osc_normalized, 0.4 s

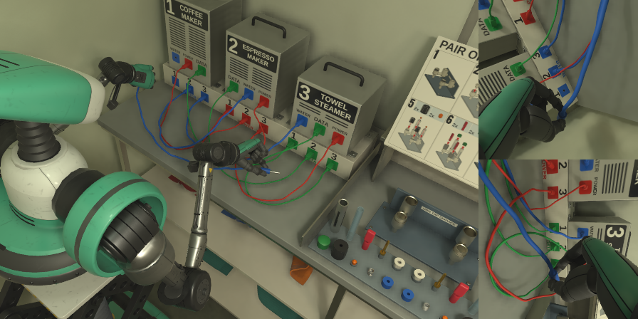R 506 -226 111, 33 -64 -69, 91 41 6, 3, tips 15 35 124, 16 59 126, 7 45 63, -10 43 56, -22 42 51. L 565 333 136, 47 72 -51, -68 66 32, 0, tips 12 -38 123, 20 -60 126, 7 -45 63, -10 -43 56, -22 -42 51. Base. Camera -222 -646 983, 58 40 -71, 60 -80 4

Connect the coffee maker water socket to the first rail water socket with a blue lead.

[0.143, 0.246, 0.122, 0.036, -0.036, 0.248, 1.00, 0.000, 0.000, 0.000, 0.000, 0.000, 0.000, 0.000, 0.000, 0.000, 0.000, 0.000, 0.000, 0.000, 0.000, 0.000, 0.176, 0.032, -0.110, 0.106, 0.125, -0.394, 1.00, 0.010, 0.012, -0.001, 0.000, 0.000, 0.000, 0.000, 0.000, 0.000, 0.000, 0.000, 0.000, 0.000, 0.000, 0.000, 0.000, 0.000, 0.000]
